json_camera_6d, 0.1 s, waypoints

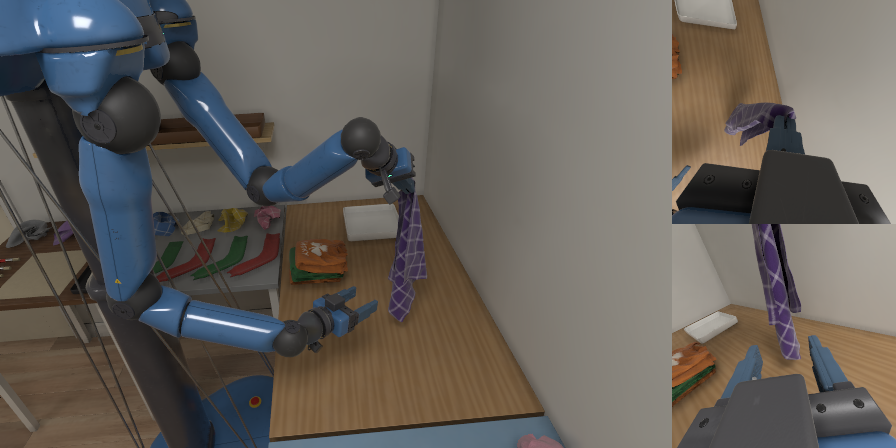R 64 186 963, 72 -24 65, 69 35 -63, 61. L 166 -88 904, 54 32 78, 84 -20 -50, 2. Camera 895, -5 -85 -53
{"right": {"position": [0.064, 0.186, 0.963], "rotation": [0.079, -0.906, -0.416, 0.690, 0.351, -0.633], "gripper": 0.061}, "left": {"position": [0.166, -0.088, 0.904], "rotation": [0.007, -0.927, 0.376, 0.842, -0.197, -0.502], "gripper": 0.002}}

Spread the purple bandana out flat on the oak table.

{"right": {"position": [0.064, 0.187, 0.963], "rotation": [0.078, -0.907, -0.414, 0.697, 0.346, -0.628], "gripper": 0.061}, "left": {"position": [0.166, -0.089, 0.904], "rotation": [0.005, -0.928, 0.374, 0.843, -0.197, -0.501], "gripper": 0.000}}
